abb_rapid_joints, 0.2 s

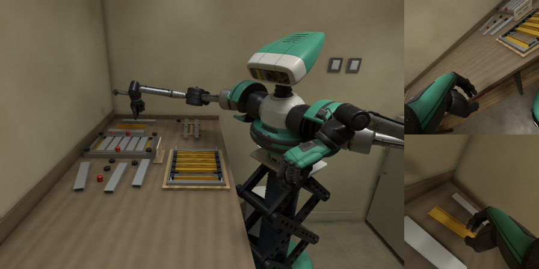R joints 74 70 -47 47 34 -94 82, 421 -767 75, 0 1 -100, -40 -91 -1, 15, tips 15 32 124, 24 62 125, 6 62 125, -10 41 66, -22 39 60. L joints 96 115 -59 140 113 -70 0, 328 309 194, -1 0 -100, -88 48 1, 16, tips 15 -31 125, 23 -62 126, 7 -62 126, -10 -40 66, -21 -39 59. Torso joints 212. Base. Camera 850 684 573, -49 -79 -38, -86 52 3
T_ROB_R: MoveAbsJ [74.4,70.1,-46.7,46.5,34.0,-94.1,81.6], vmax, fine, tool0;
T_ROB_R: g_MoveTo 15.0;
T_ROB_R: Set_thumb [14.7,32.2,124.3];
T_ROB_R: Set_index [23.9,62.2,125.4];
T_ROB_R: Set_middle [6.1,62.2,124.9];
T_ROB_R: Set_ring [-10.4,40.6,66.3];
T_ROB_R: Set_little [-21.7,38.7,59.6];
T_ROB_L: MoveAbsJ [96.0,115.2,-59.5,139.8,112.9,-69.7,-0.2], vmax, fine, tool0;
T_ROB_L: g_MoveTo 15.6;
T_ROB_L: Set_thumb [15.5,-31.2,124.8];
T_ROB_L: Set_index [23.3,-61.5,125.7];
T_ROB_L: Set_middle [6.7,-62.0,125.6];
T_ROB_L: Set_ring [-10.0,-40.1,65.8];
T_ROB_L: Set_little [-21.5,-39.2,59.1];
Set_torso [211.8];
Set_base [0.0,0.0,0.0];

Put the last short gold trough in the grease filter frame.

T_ROB_R: MoveAbsJ [74.7,68.6,-46.9,44.0,32.8,-93.0,82.3], vmax, fine, tool0;
T_ROB_R: g_MoveTo 15.5;
T_ROB_R: Set_thumb [14.6,32.2,124.3];
T_ROB_R: Set_index [24.1,62.4,125.1];
T_ROB_R: Set_ring [-10.4,40.6,66.4];
T_ROB_R: Set_little [-20.9,38.9,59.1];
T_ROB_L: g_MoveTo 15.7;
T_ROB_L: Set_thumb [15.3,-31.4,125.0];
T_ROB_L: Set_middle [6.7,-62.0,125.7];
T_ROB_L: Set_ring [-10.0,-40.0,65.9];
T_ROB_L: Set_little [-21.2,-39.2,58.5];
